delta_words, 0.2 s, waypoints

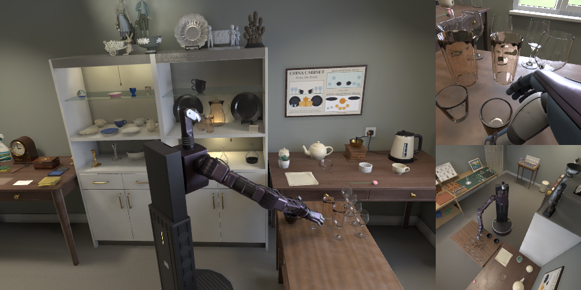R 496 1042 1488, 15 82 55, 96 0 -26, 66, tips 13 0 105, 17 78 105, 4 78 105, -11 80 103, -23 73 92. Base. Camera 1790, -2 35 94, 100 6 0

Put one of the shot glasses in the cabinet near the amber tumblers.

R right 4 down 18 away 12 tipaway 0 close 7t500504500i500495500m500495500r500496500l500497500 B500500500
